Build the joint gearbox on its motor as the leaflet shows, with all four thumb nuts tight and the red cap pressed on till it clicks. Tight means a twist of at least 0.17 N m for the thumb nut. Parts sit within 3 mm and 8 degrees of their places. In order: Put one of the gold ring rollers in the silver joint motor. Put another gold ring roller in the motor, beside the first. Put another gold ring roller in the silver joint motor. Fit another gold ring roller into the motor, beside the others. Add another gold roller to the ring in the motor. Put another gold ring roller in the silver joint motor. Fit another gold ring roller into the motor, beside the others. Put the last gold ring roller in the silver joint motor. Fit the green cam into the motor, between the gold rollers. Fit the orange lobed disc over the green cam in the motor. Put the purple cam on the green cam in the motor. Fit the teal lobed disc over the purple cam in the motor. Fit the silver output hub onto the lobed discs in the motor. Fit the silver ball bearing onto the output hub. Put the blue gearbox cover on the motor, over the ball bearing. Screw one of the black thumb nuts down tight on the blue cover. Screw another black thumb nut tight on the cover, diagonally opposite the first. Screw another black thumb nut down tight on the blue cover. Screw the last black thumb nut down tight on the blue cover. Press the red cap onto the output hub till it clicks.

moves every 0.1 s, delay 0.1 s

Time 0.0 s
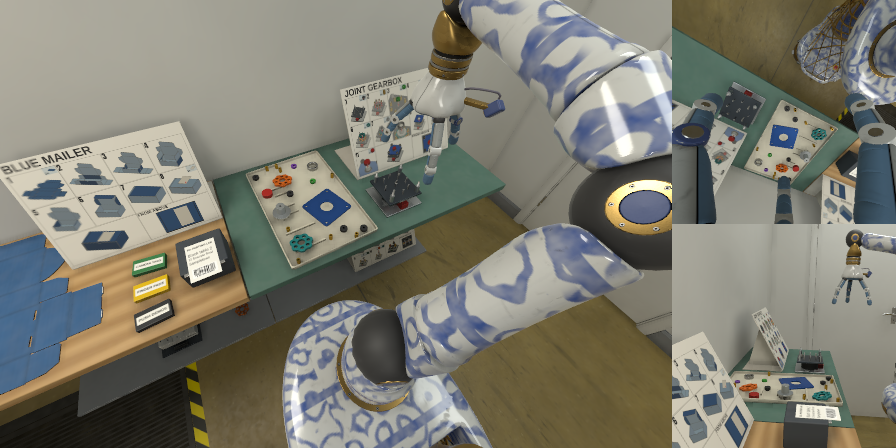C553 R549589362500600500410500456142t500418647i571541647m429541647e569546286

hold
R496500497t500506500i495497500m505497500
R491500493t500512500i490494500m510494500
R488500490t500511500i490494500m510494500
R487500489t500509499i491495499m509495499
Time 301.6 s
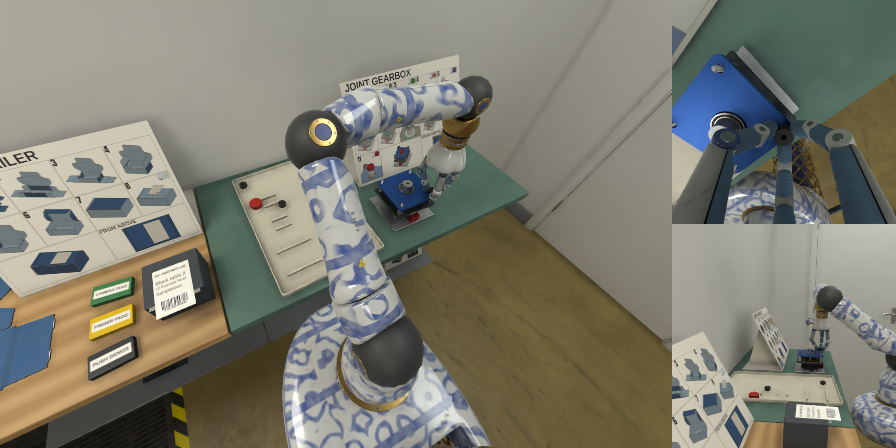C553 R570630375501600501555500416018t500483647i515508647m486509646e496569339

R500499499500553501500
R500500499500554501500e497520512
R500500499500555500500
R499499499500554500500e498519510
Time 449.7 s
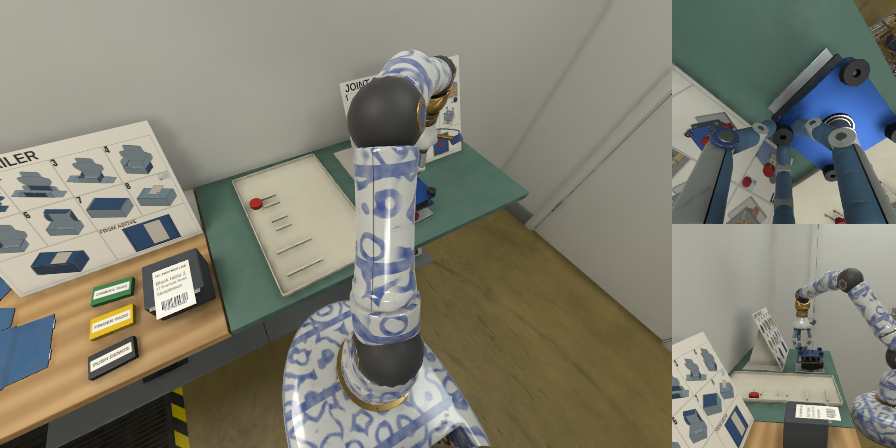C553 R558630397500600501423501436022t500481648i517509647m483509647e520550327

R500500499500549500500t500502499i499500500m500499500
R500500500500555500500t500507498i496498498m503497498e487507506
R500501500500555500500t500510497i492496495m508494495
R500501500500555500500t500511496i489494494m512491493
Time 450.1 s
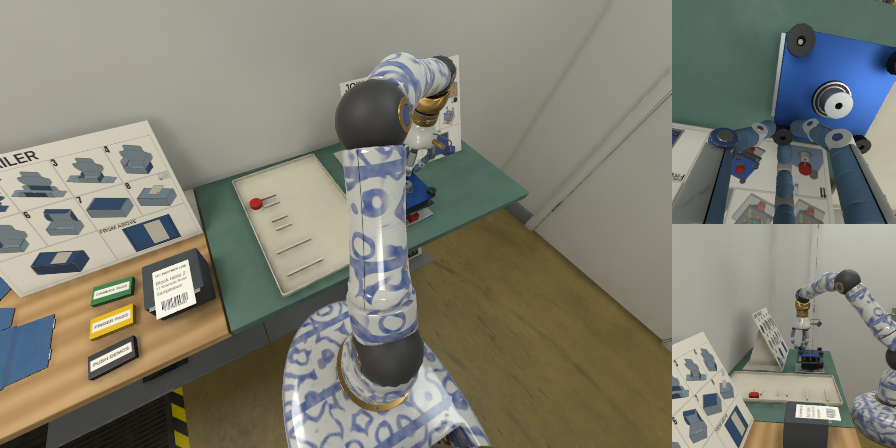C553 R558630397500600501400500498021t500481647i515508647m484510647e515552329

R500500500499555500500m511491494e487509508
R500500500499556500500i490495495
R500500500500556500500m510490494
R501500500500555500500i490496495e488511508
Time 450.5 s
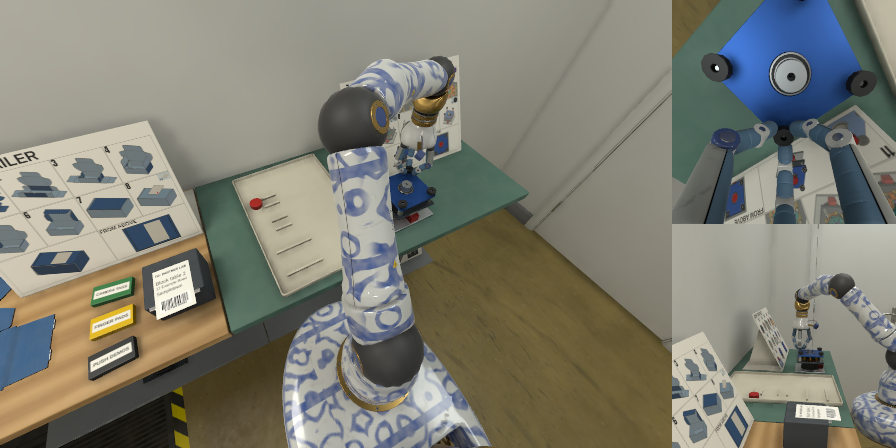C553 R558630397500600500439500580019t500483647i515508646m485511647e509557332

R501500500500556500500
R501500500500556500500e488513508
R501500499500555500500
R501500500500556500500e489514508
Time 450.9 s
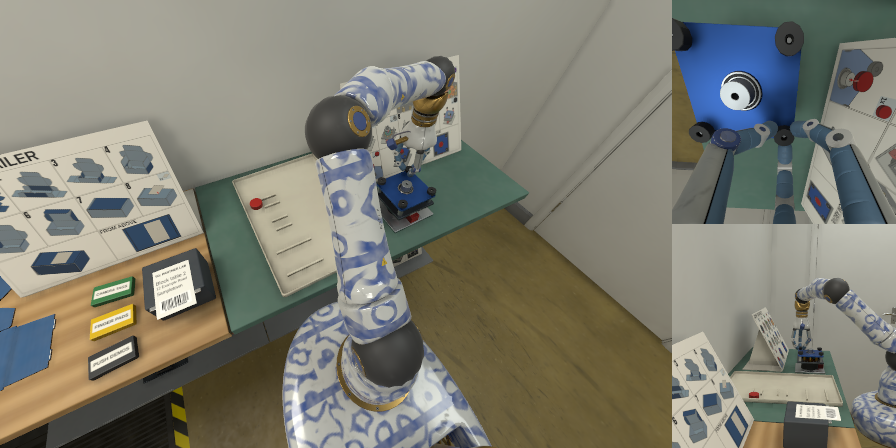C553 R558630397500600500509500600019t500483647i515508646m485510647e505561335

R501500499500556500500
R501500499500555500500
R501500499500556500500e491515508
R501500499500555500500
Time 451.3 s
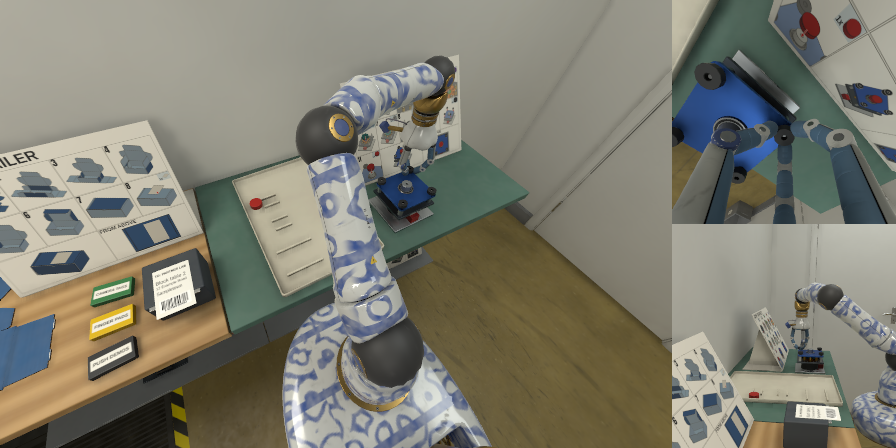C553 R558630397500600500581500559019t500483647i515509646m485510646e501566338

R500500499500555500500e493515508
R501500499500556500500
R501500499500555500500i488495494m509490494e494514507
R500500499500555500500
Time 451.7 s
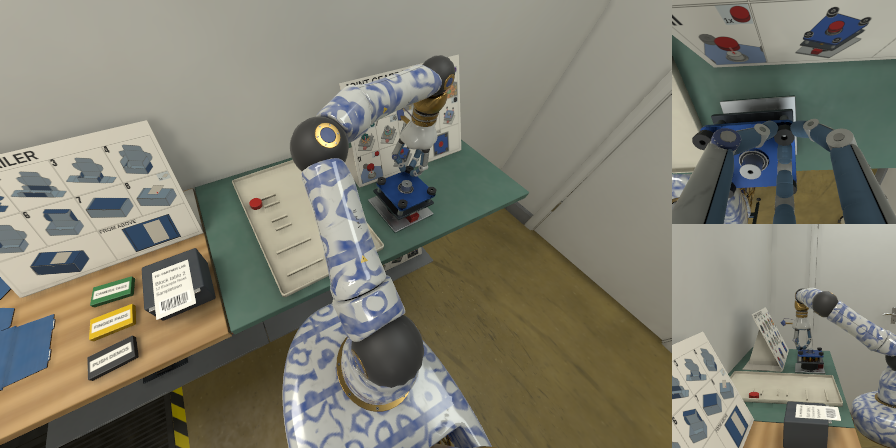C553 R558630397500600501595500469019t500483647i515509646m485510646e497574343

R500500499500556500500e496514507
R500500498500556500500
R500500498500555500500e497514506
R500500499500555500500
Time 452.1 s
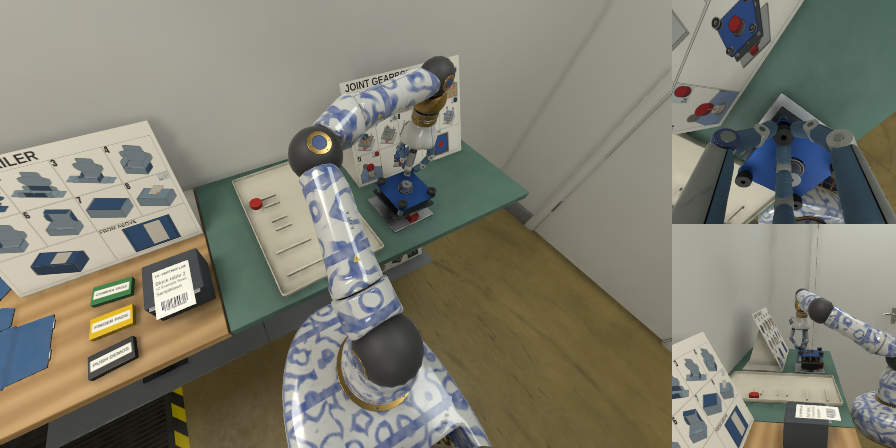C553 R558630397500600501540501408018t500483647i515509646m485509646e495580345

R500500499499556500500e499513506
R500500499500556501500i490495495m510492494
R500500500500553500500e499512505
R499500499500542500500
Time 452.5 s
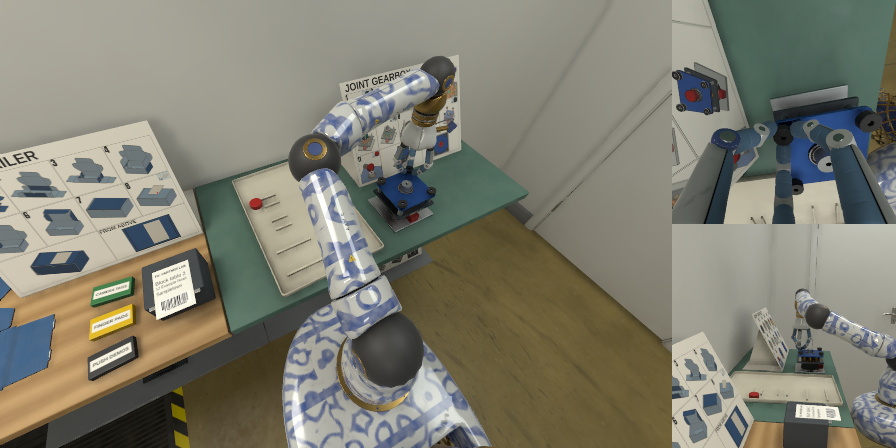C553 R558630397500600501458501409019t500482647i514509646m484508646e495586348

R500500500500528500500
R500499500500514501500
hold
hold
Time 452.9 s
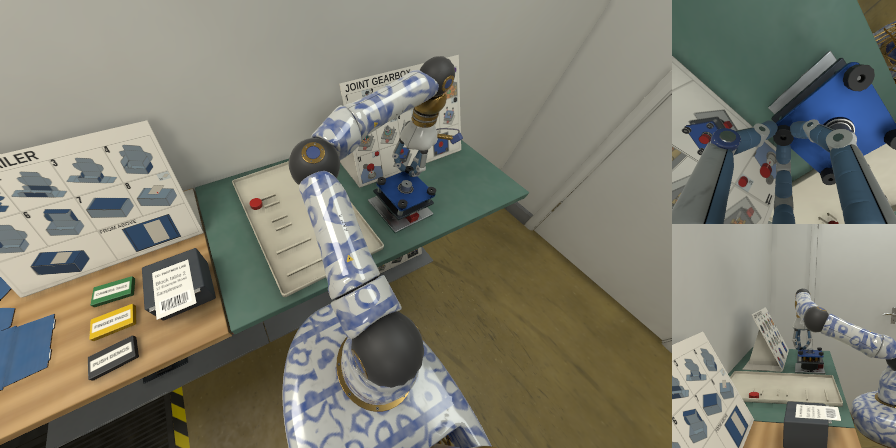C553 R558630397500600501429501430019t500483647i514509646m484508646e495587348

R499500500499497500500t500507497i493495497m508494496
R500500500500493500500t500502499i498498499m503498499
R500499500500486500500t500499500i501500500m499500500e500500500
R499500500500478500500t500499500i501501500m499501500
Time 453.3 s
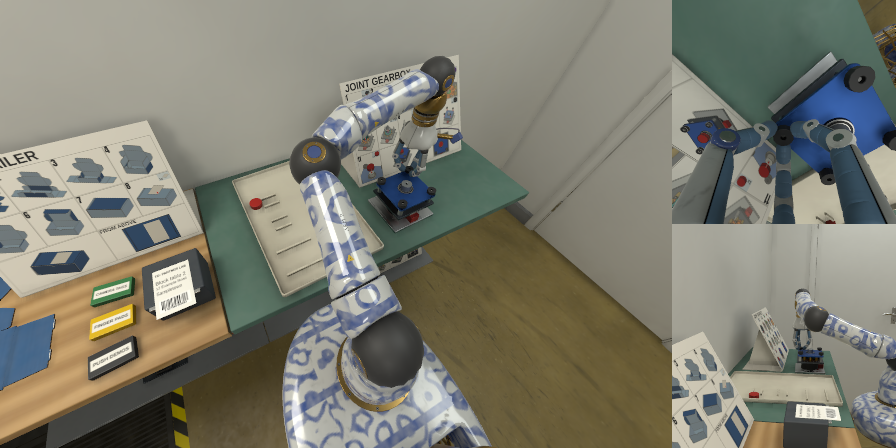C553 R558630397500600501432501426019t500482647i514509646m484509646e495586348

R500500500500465500500t500498500i502501500m499501500
R500499499500452500500t500498500i502501500m498502500e501491496
R500499500500447500500t500497500i503501500m497502500
R500500500500447500500i502501500m498501500
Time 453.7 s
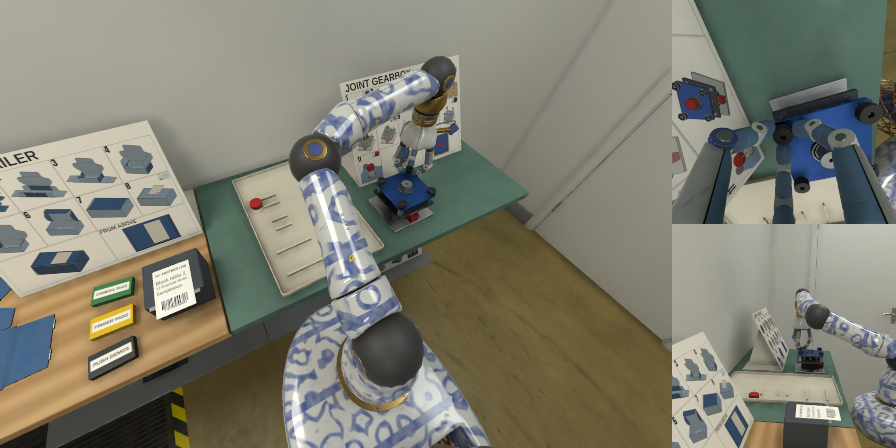C553 R558630397500600500488500401025t500479647i517510646m482510647e496582347

R501499500500446500500e502488495
R500500500500446500500t500500499i501500500
R500500500500446500500m500501500e501489494
R500499499501446500500i501500500
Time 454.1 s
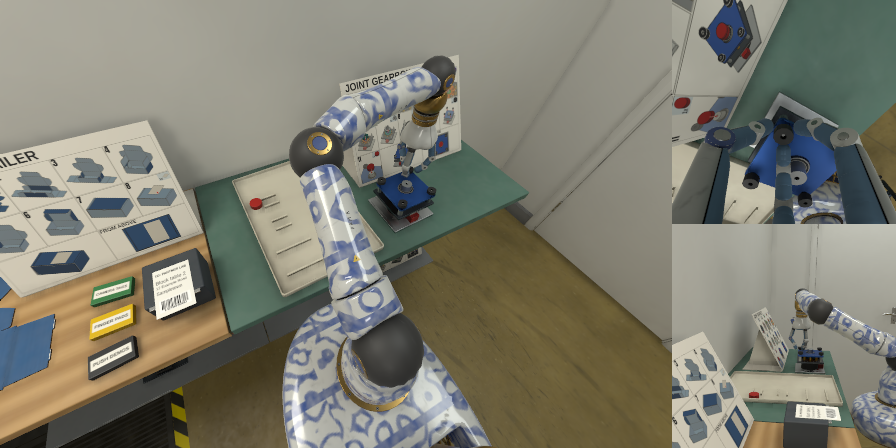C553 R558630397500600500564500423028t500478647i519511646m480510647e497577344

R500500499500445500500
R500500500500445500500e504488494
R500499501500446500500
R500499500500447500500
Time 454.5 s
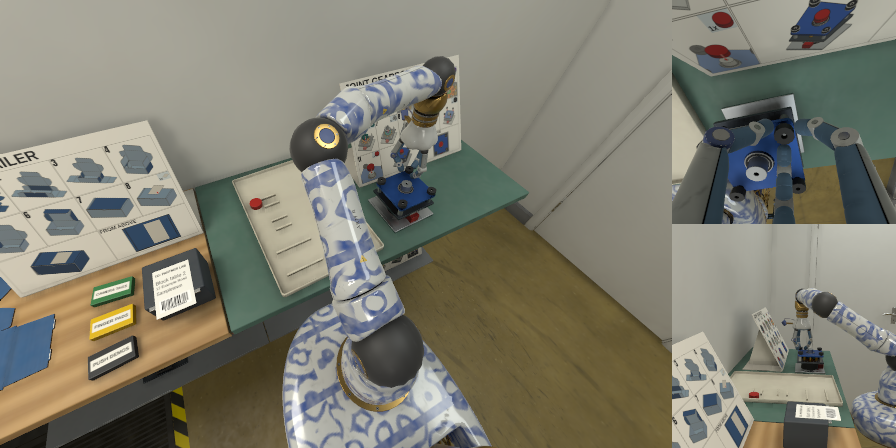C553 R558630397500600500599500486029t500478646i519511647m481511647e498573342

R500499500500446500500e506487493
R500500500500446500500
R500500500500446500500
R500499500500449500500e508488493
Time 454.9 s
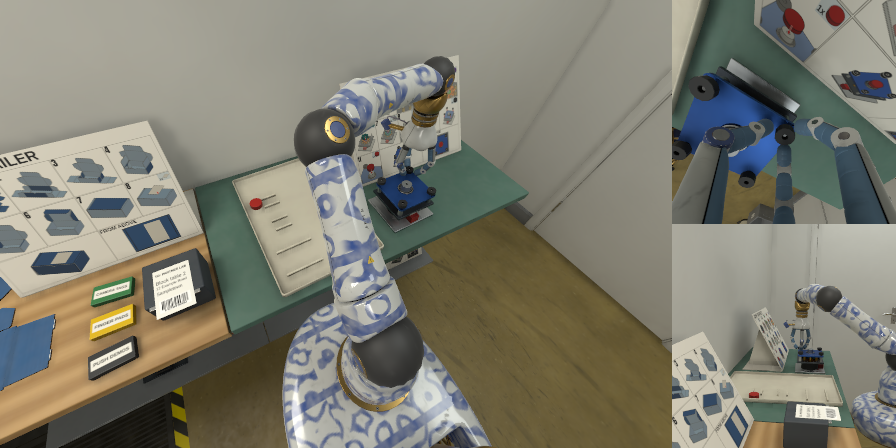C553 R558630397500600500578500563029t500478646i519511647m481511647e501567339

R500499500500459500500
R500500500500472500500
R500500500500486500500
R500500500
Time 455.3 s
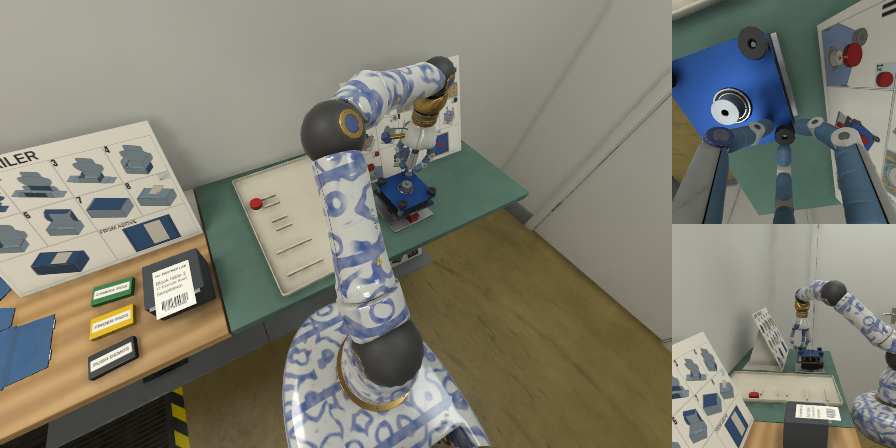C553 R558630397500600500524500597029t500478646i519511647m481511647e504562336

hold
hold
hold
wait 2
R500500500500503500500t500505500i496498500m504497500
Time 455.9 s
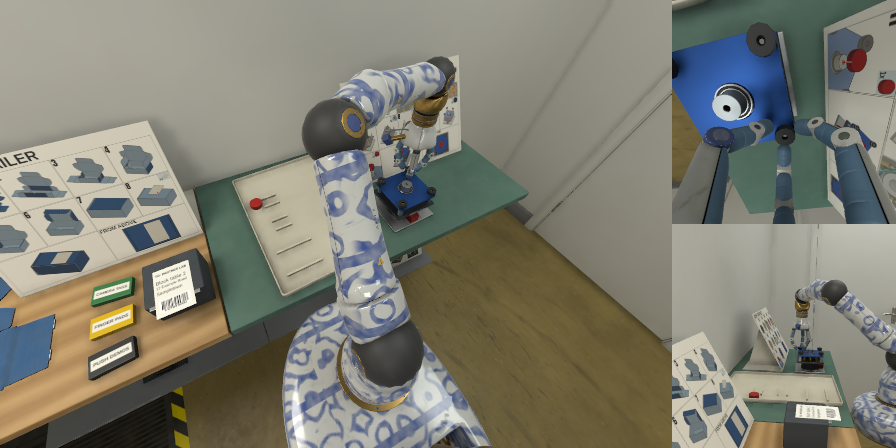C553 R558630397500600500523500597029t500478646i519511647m481511647e504562336

R500500501500507500500
R500500501500513500500t500505500i496498500m505497500e496506503
R500500501500522500500i498499500m505497500
R500500501500536500500t500501499i498499499m502499499
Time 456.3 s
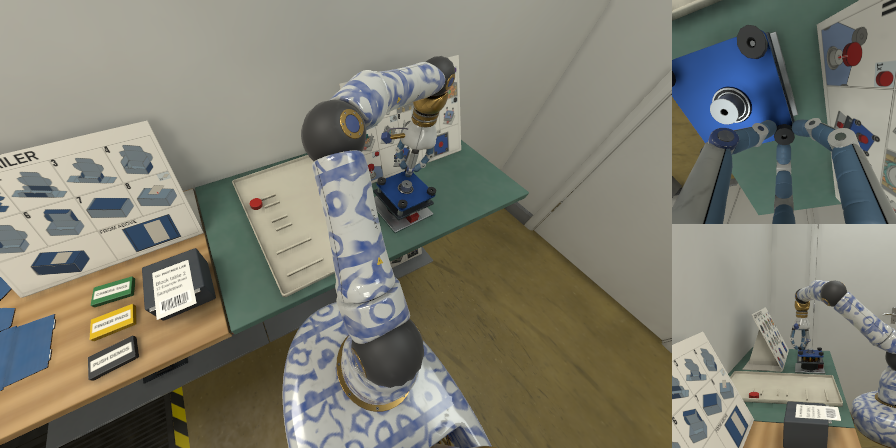C553 R558630397500600500538500592021t500482647i517509647m484509647e503564337

R500500500500547500500t500505498i494497497m506497497e492512507
R500500500500552500500t500509496i490495495m509494494
R499500500500553500500t500510496i489495495m510492494e492513507
R500500500501553500500
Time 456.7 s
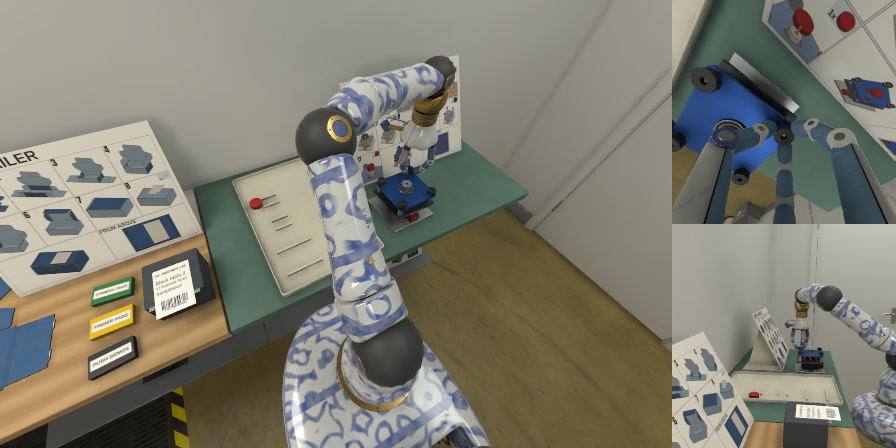C553 R558630397500600500584500554019t500482647i516508646m486510647e501567339

R500500500500554500500e493514507
R500499500500554500500
R500500501500554500500e495515507
R500500500500554500500
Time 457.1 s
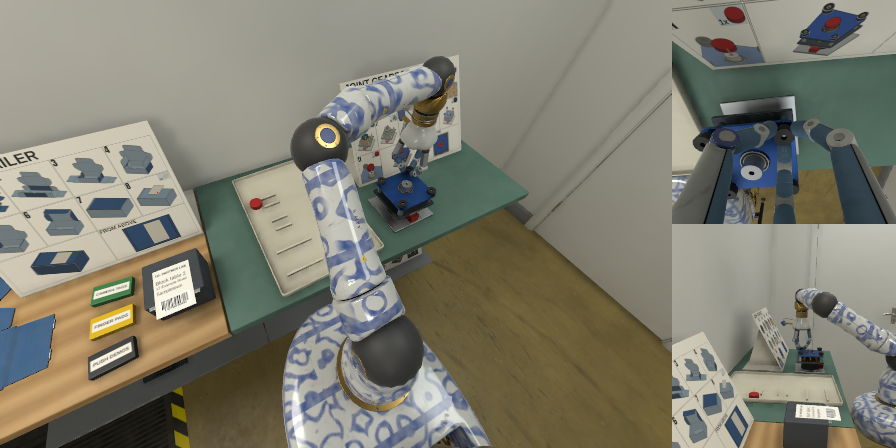C553 R558630397500600500594500467018t500483646i515509646m486509646e497575343

R500499500500554500500e496514507
R500499500500553500500
R500500500500554500500i489496495m508490494
R501499500500554500500e498513506
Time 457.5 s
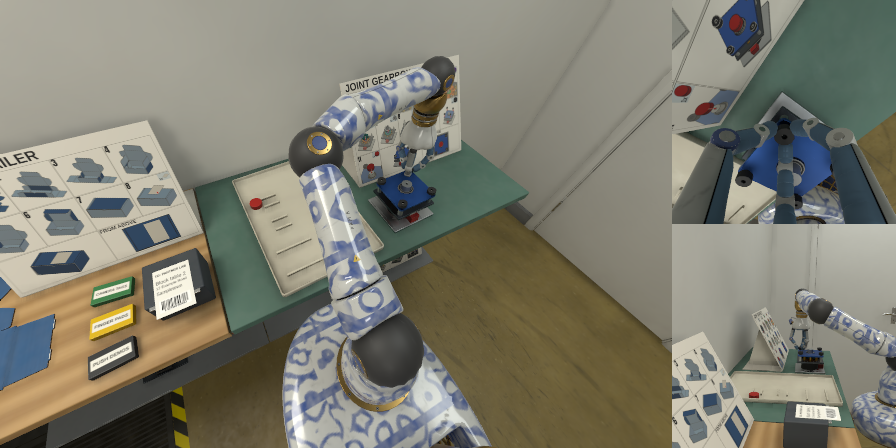C553 R558630397500600501540500408019t500483646i517507646m487511646e496580345

R501499500500554500500i487499495m506487495
R500500500500554500500e499512505
R500500500500553500500i487504496m505483495
R500500500499541500500
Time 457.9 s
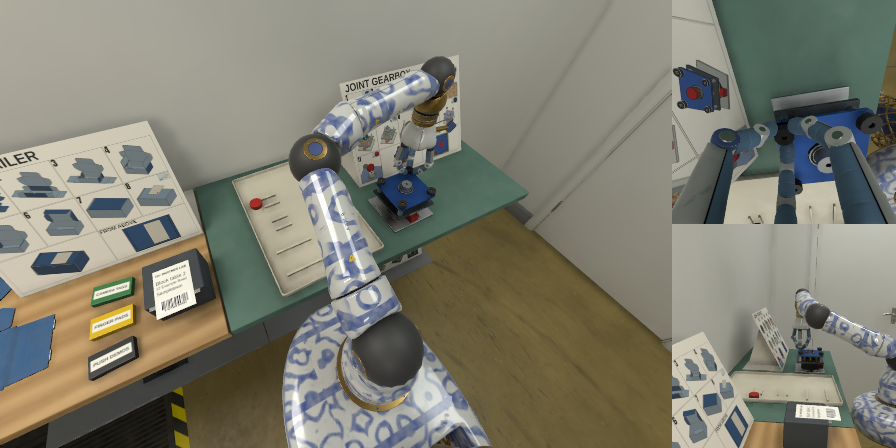C553 R558630397500600501461501408018t500483646i517504646m487512646e495585348

R500500500500527500500i486505496m506484494e500507503
R499500500500515500500
hold
hold
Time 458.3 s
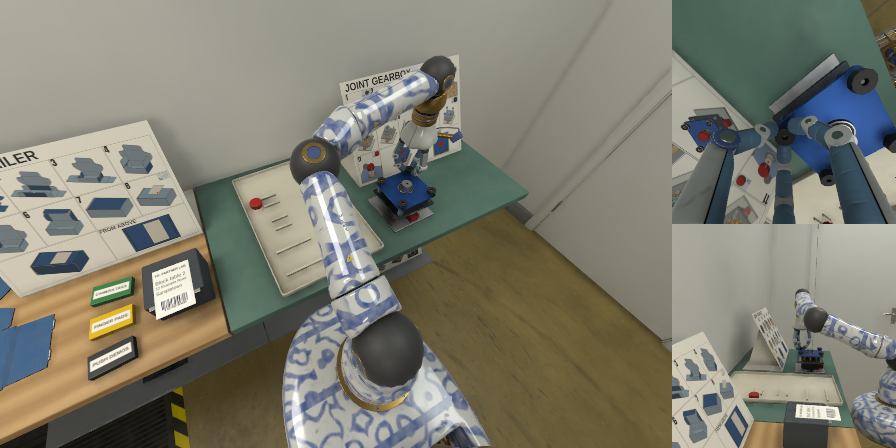C553 R558630397500600501432501427018t500484646i516506646m485509647e495587349

hold
hold
hold
R500500500500498500500t500504498i493500497m504494497
R500500500500494500500t500501500i500499500m501500500
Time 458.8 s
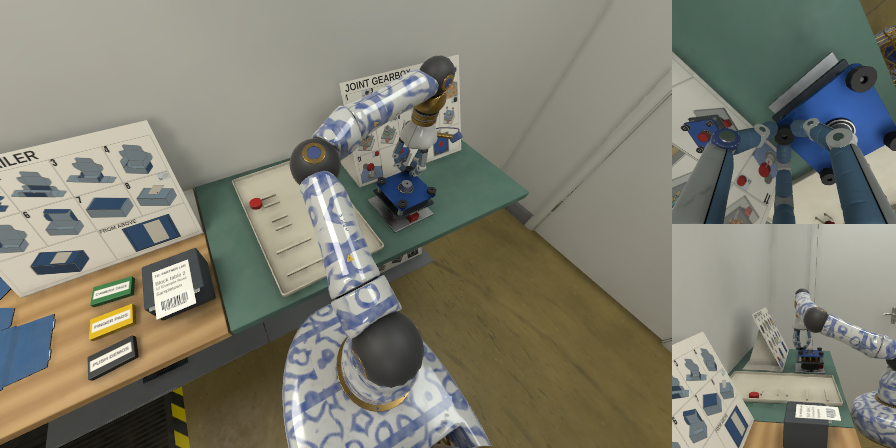C553 R558630397500600500433501426019t500483646i516508647m485509647e495587348

R500500500500487500500t500499500i501500500m499500500
R500500500500479500500t500498500i501501500m498500500
R500500500500471500500t500498500i501502500m498501500e500495498
R500500500500464500500t500497500i502501500m498501500
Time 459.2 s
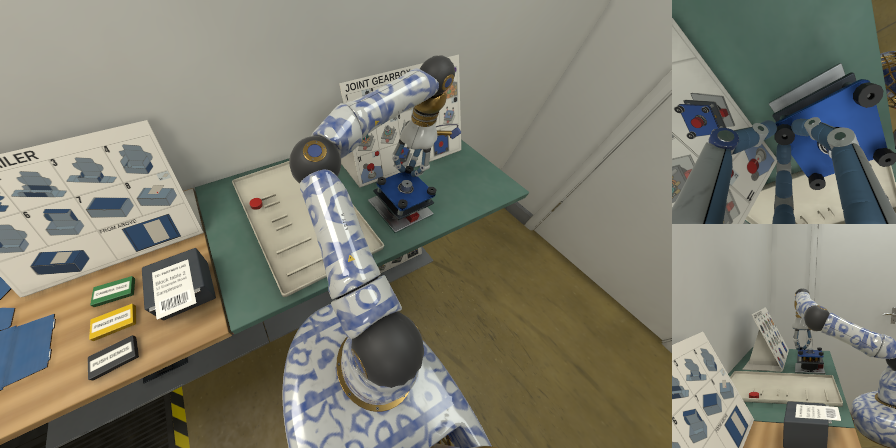C553 R558630397500600500453501412022t500481647i518509647m483509647e495585348

R500499500500461500500i503501500m498502500e501493497
R500499499500462500500i502501500m498501500
R500500499500468500500t500499500
R500500500500475500500t500499500i500501500
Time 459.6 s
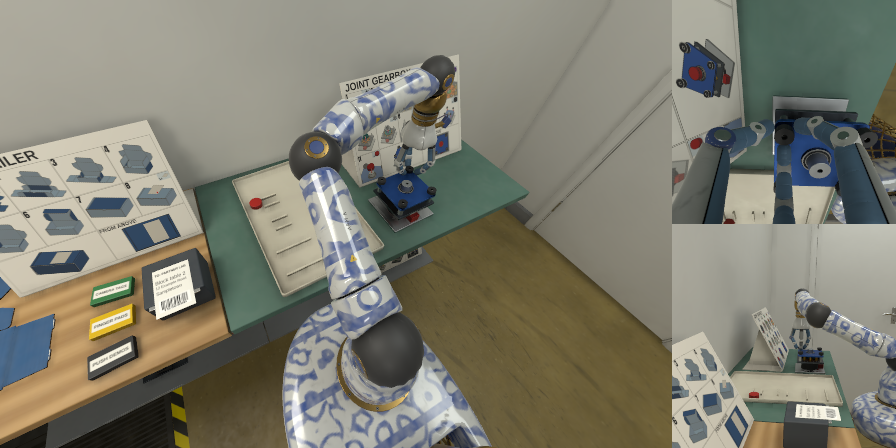C553 R558630397500600500507500400028t500479647i520510647m481511647e496582346

R500500500500486500500
hold
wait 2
R500500500500500500500
hold
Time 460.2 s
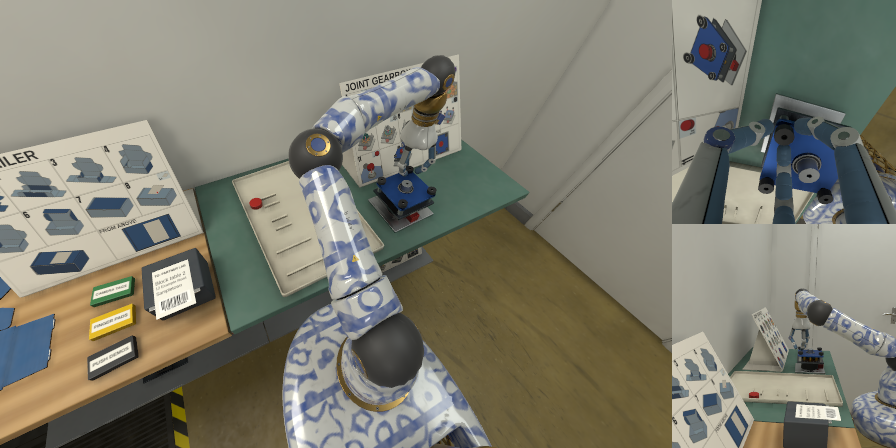C553 R558630397500600500525500403029t500478647i520511647m481511647e496580346

hold
Rt500505500i495497500m505497500
hold
Rt500505500i495497500m505497500
Rt500501500m501499500
Rt500506497i491495495m509495495
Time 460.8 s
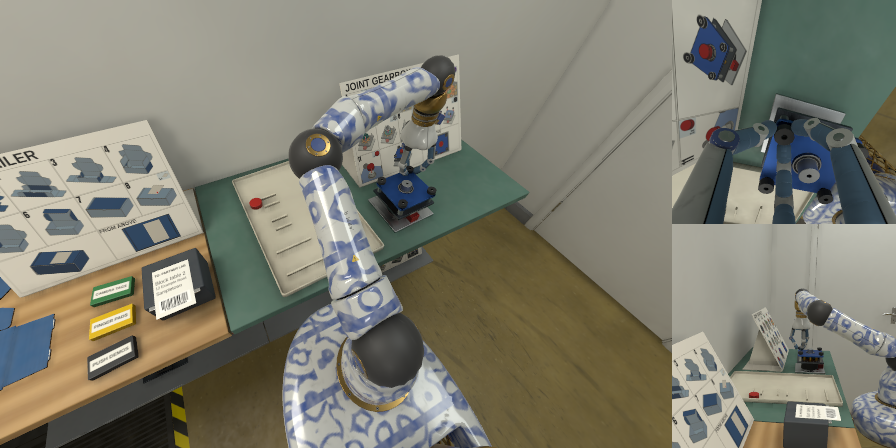C553 R558630397500600500525500403019t500482647i516508647m485509647e496580346

Rt500512494i484491491m516491491
Rt500517491i479488486m521488486
Ri479489487
R501499500500502500500
R501499500500506500500m519488488e500504502
R501499500500510500500m519487488
R501499499500512500500
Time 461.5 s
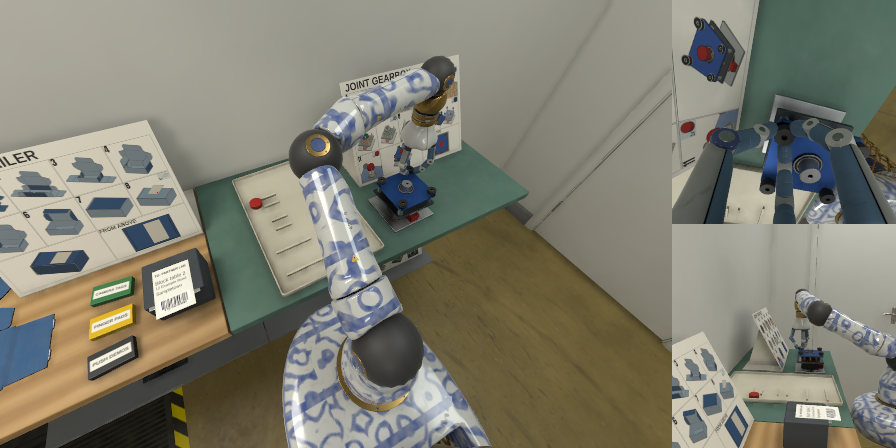C553 R558630397500600500519500402018t500483646i516507646m486510646e496581346

R501499499500514500500
R501499500500514500500i479492488m518485488
R501499500500514500500
R501499499500514500500i477494488
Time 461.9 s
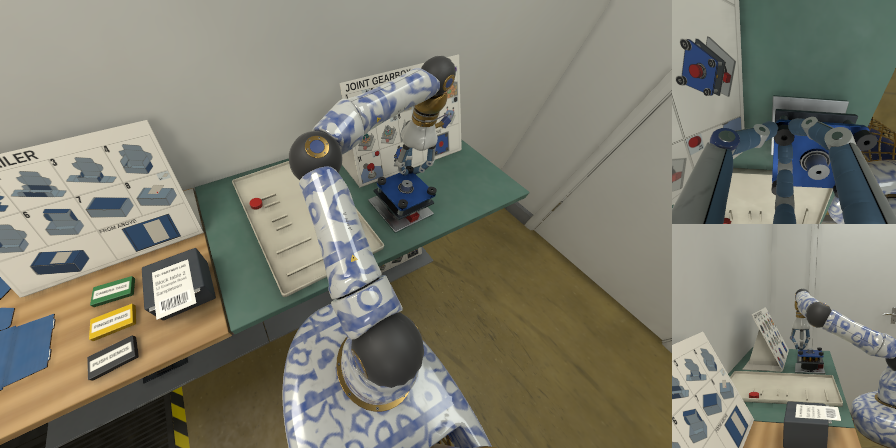C553 R558630397500600500499500400018t500484646i516505646m486510646e496582346

R501500499500514500500e499506503
R501499500500514500500
R501499500500513500500i477495488m517483487
R501500499500513500500
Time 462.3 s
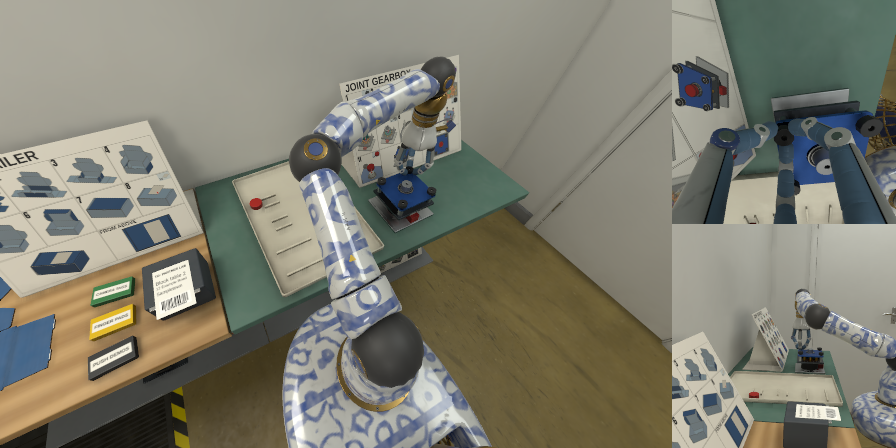C553 R558630397500600501479501402017t500484646i516505646m487512646e496584347

R500499499500512500500i477497488m515480487
R500499500500510500500
R501499500500510500500i476499488m514479487
R501499499500510500500
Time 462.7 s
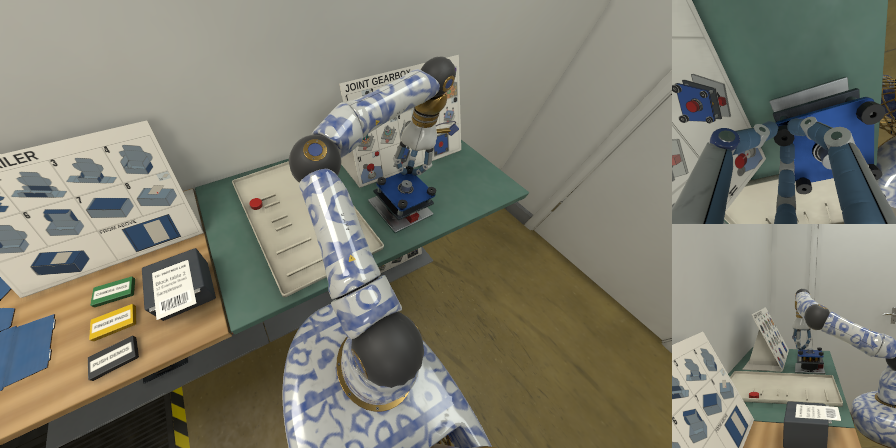C553 R558630397500600501463501407017t500484646i516504646m488512646e495585348

R500499500500509500500i477500489m514477487
R499499500500508500500
R499499500500506500500i478502490m514475487
Re500504502
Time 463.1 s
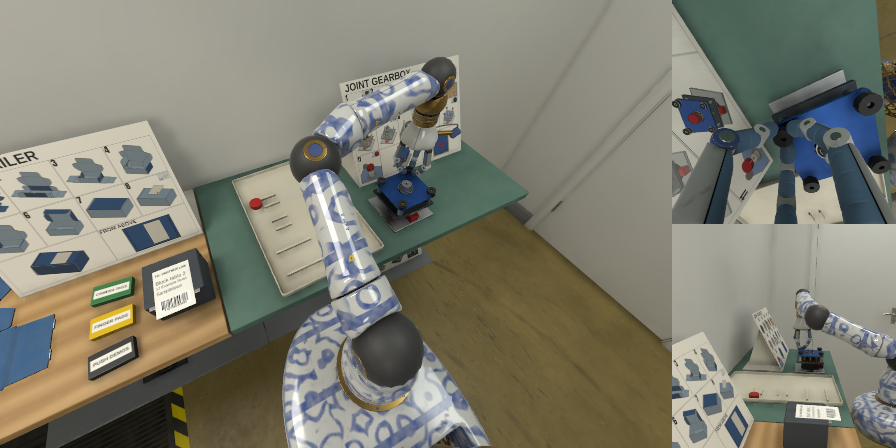C553 R558630397500600501452501412017t500484646i514504645m487513646e495585348

Ri478503490m513474486
R499500501
hold
Ri479503491
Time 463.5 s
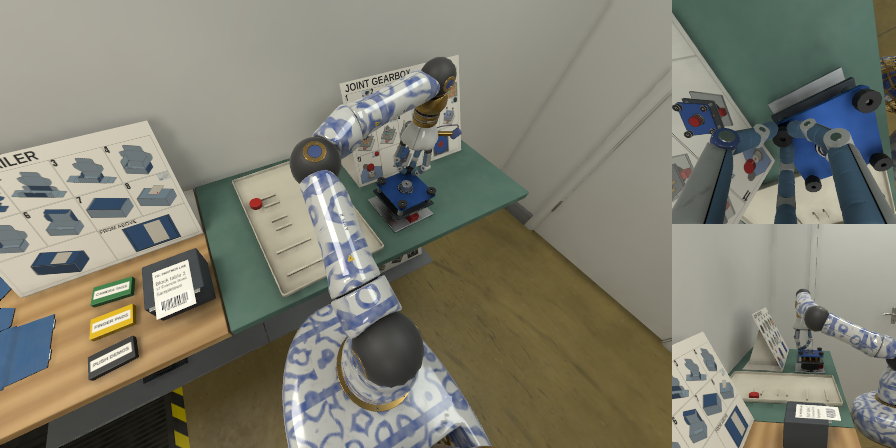C553 R558630397500600501451501413017t500484646i513505645m486512646e495586348

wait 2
Rt500508497i490499496m509487494
Rt500499500i500499500m501500500
Ri501501500m499500500
Rt500499500m498500500
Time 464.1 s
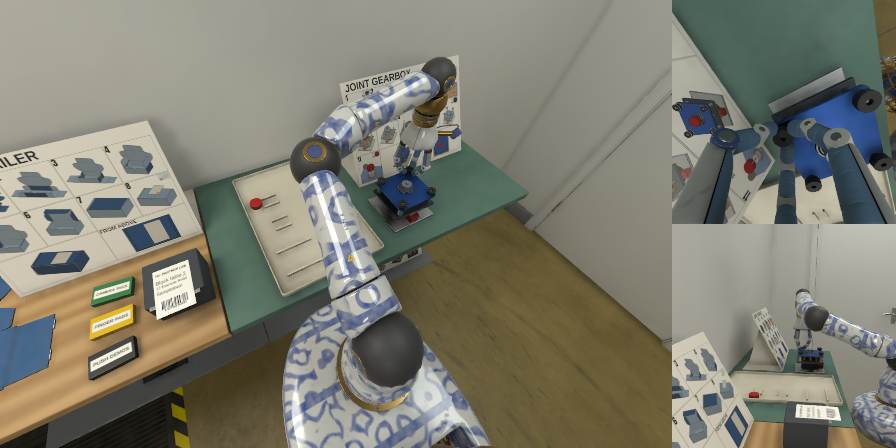C553 R558630397500600501451501413019t500482646i515504646m487514647e495586348

Rt500498500i500502500m497500500
Rt500497500i501503500m497500500
Rt500492500i507508500m492502500
Ri508509500m492501500
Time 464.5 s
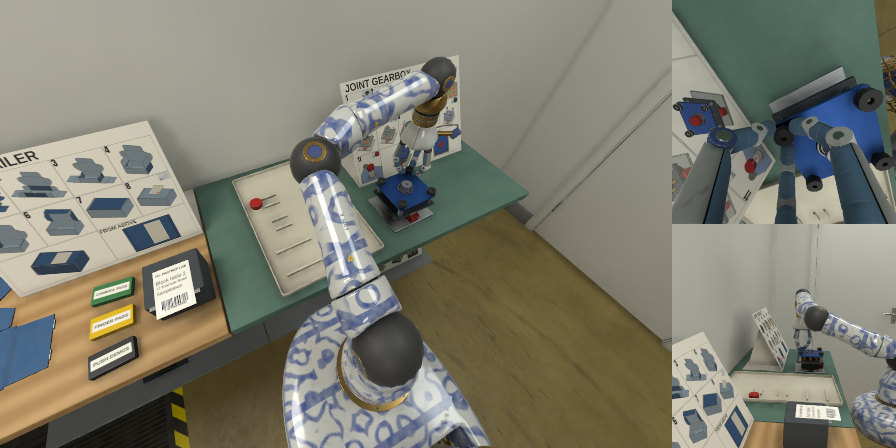C553 R558630397500600501451501413024t500480646i517506646m484514647e495586348

Rm494500500
Rt500498500i503502500m497499500
R500496500
R500491500
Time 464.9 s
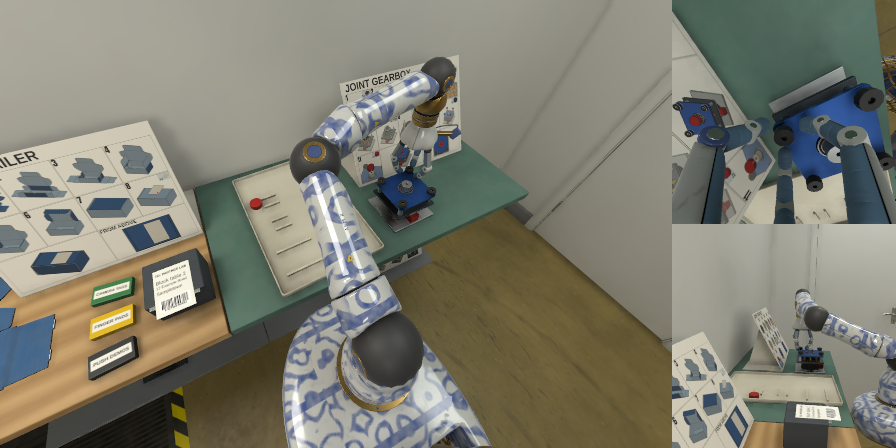C553 R558630397500600501451501413039t500473646i524514646m477514647e495586348

R497483499500499500500
R492475499500496500500e501481491
R481475498500492500500e493477485
R467484495500489500500
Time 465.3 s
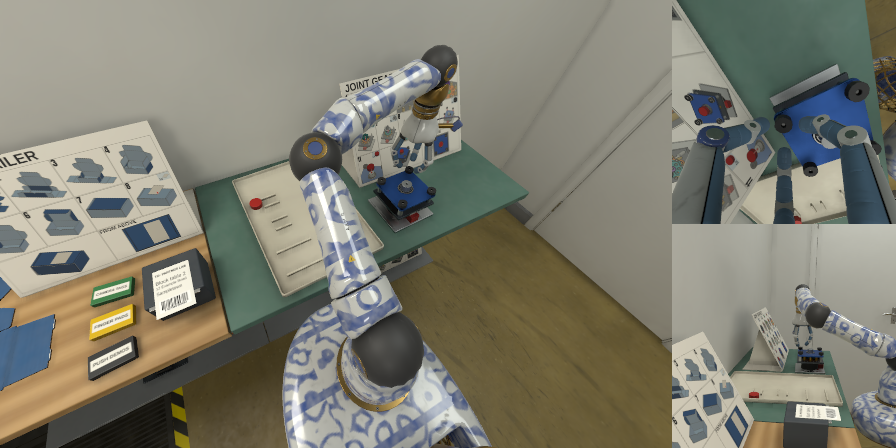C553 R555622397500600501454501411039t500473646i525514646m476514647e494579344

R456494494500488500500
R451499494499486500500
R449501494499484500500e467501478
R449503494500484500500e468503478
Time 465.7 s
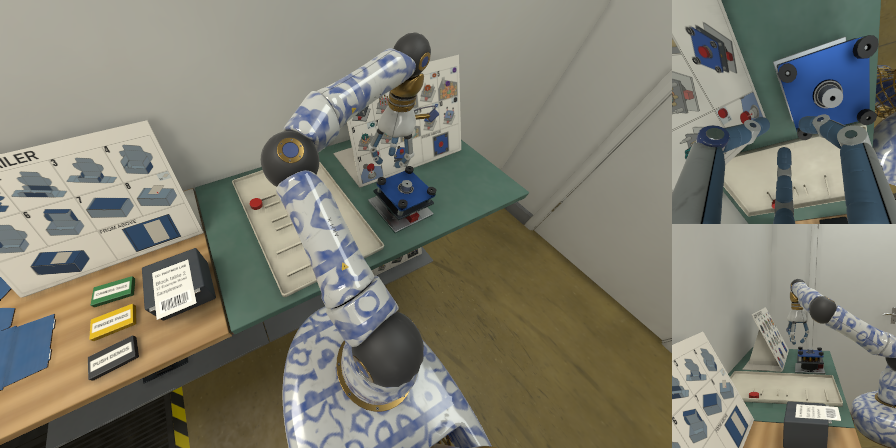C553 R536619394500600501473501404039t500473646i525514646m476514647e480577335

R451506494500483500500e471502477
R453508494499482500500e475502477
R455510494499483501500e478503479
R455511494500483501500e479504479
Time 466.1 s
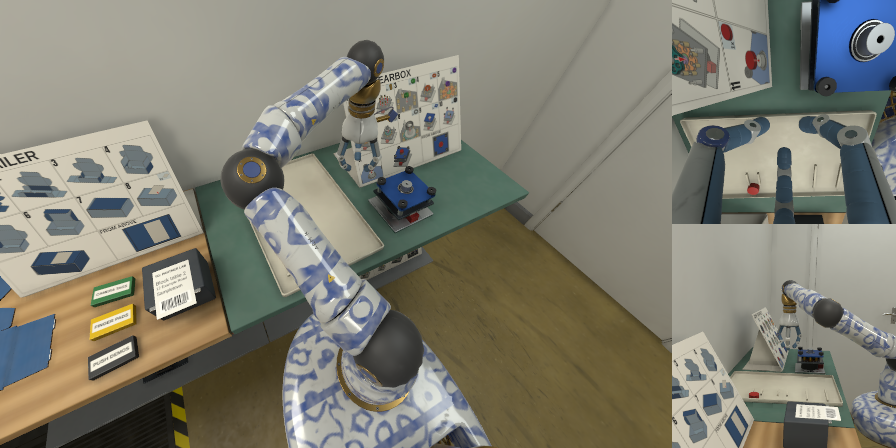C553 R517622392501600501496501400039t500473646i525514646m476514647e471578327

R456511494500483501500e481504479
R457510495500483500500e483504480
R457510495500483500500e485504481
R455511494500482500500e486504481
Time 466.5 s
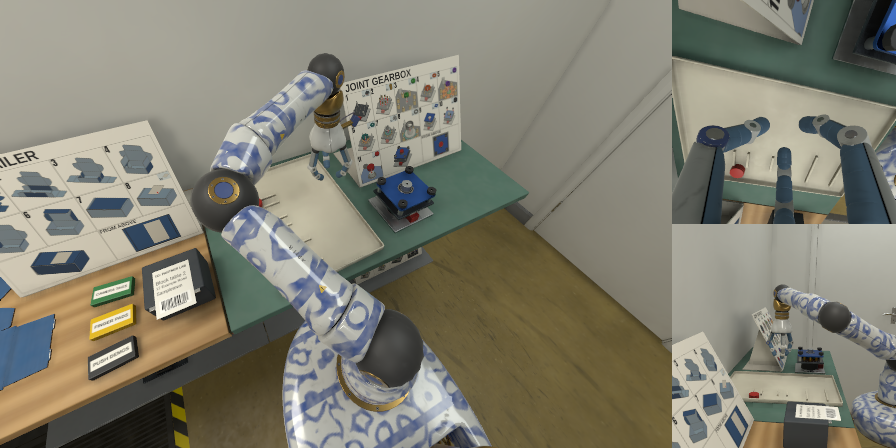C553 R498627389500600501522501402039t500473646i525514646m476514647e462580317

R454511494500482501500e487505482
R453512494500483501500e488506483
R453512494500484500500e489507484
R451512494500484500500e490507486
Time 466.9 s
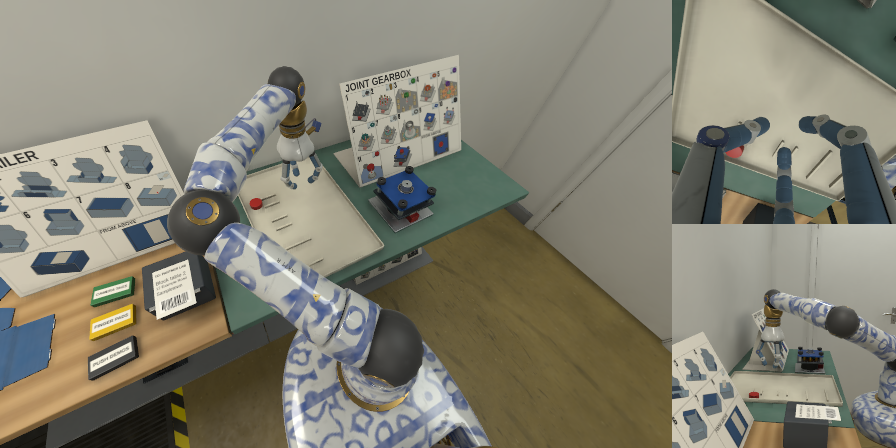C553 R475632387500600501550501413039t500473646i525514646m476514647e455583307

R451512494500484501500e491507488
R452513494500486501500e492508490
R457514494500488501500e493509492
R467516495500490501500
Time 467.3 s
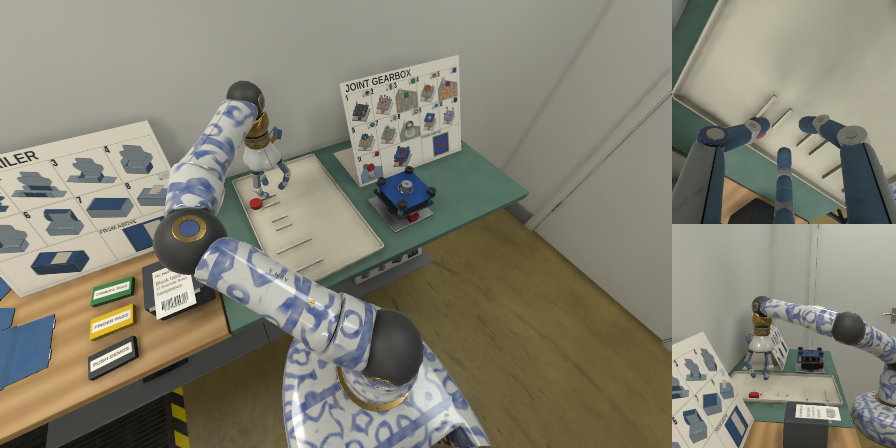C553 R453638384500600501568500427039t500473646i525514646m476514647e451587303

R479516497500493501500
R489514499500496501500
R496509500500498501500
hold
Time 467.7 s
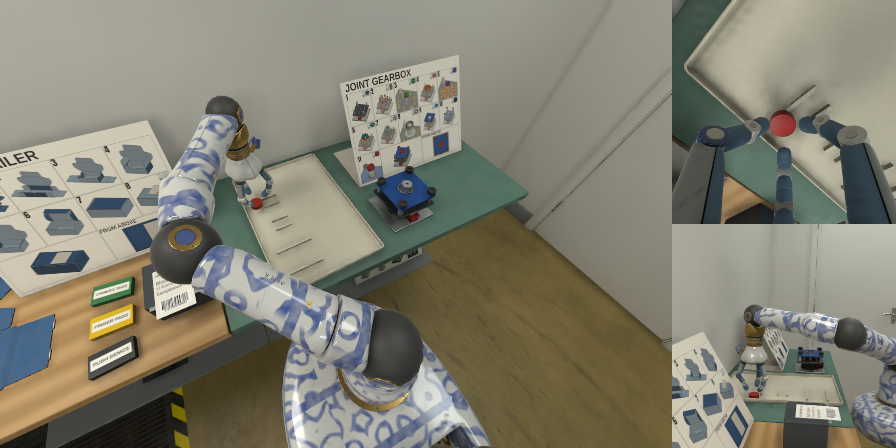C553 R445644383500600500574500433039t500473646i525514646m476514647e450589302

hold
hold
hold
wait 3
R500500500500481499500
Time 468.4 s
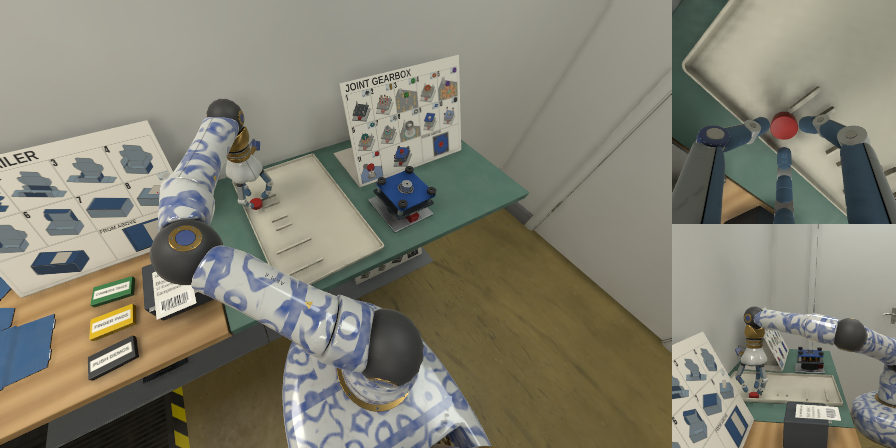C553 R445645383499600501575501434039t500473646i525514646m476514647e450589302

R500500500500463499500e501497499
R500500499500457500500
R500500499500456500500
R501500500500457500500e503492500
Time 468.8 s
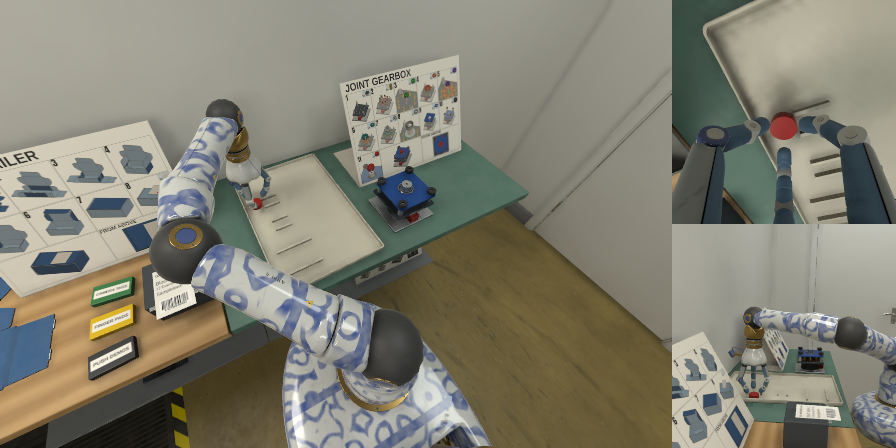C553 R445645383500600501598500481039t500473646i525514646m476514647e451586302

R501500500500456500500
R500500500500456500500e503493500
R500499500500456500500
R500500500500456500500
